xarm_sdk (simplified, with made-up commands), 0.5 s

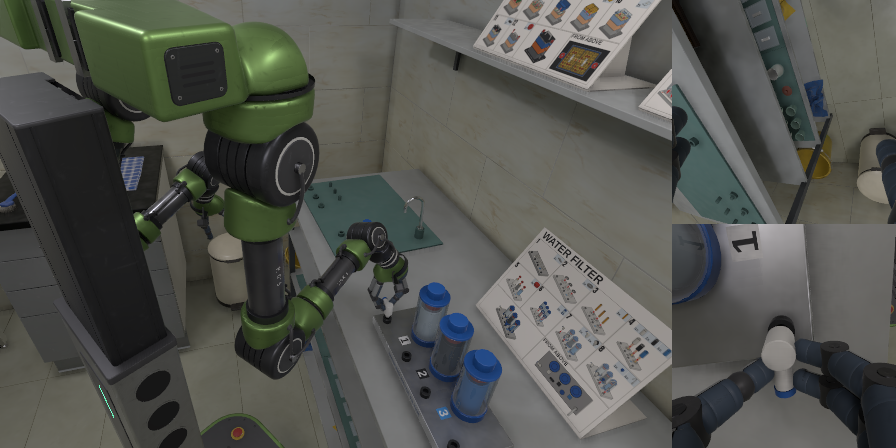R 462 -221 90, -1 -3 -100, -84 55 -1, 11, tips 0 -14 144, 12 14 146, -12 12 145. L 301 255 166, 41 -17 -90, -51 78 -37, 126, tips 0 75 145, 12 -74 147, -12 -74 147. Base. Camera -242 -645 883, 62 55 -56, 68 -73 4
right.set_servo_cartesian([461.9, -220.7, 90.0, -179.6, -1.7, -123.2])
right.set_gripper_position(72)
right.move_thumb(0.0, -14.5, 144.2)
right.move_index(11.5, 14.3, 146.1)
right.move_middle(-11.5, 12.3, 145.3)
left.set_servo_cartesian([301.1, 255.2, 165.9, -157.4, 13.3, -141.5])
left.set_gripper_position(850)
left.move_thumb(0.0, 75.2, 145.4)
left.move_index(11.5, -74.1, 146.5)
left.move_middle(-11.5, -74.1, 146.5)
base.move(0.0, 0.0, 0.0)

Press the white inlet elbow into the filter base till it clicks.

right.set_servo_cartesian([461.3, -221.1, 74.7, -179.5, -1.6, -123.2])
right.set_gripper_position(0)
right.move_thumb(0.0, -1.1, 138.9)
right.move_index(11.5, -0.4, 140.1)
right.move_middle(-11.5, 1.6, 140.7)
left.set_servo_cartesian([301.0, 255.2, 165.9, -157.4, 13.3, -141.5])
base.move(-0.1, -0.1, 0.0)
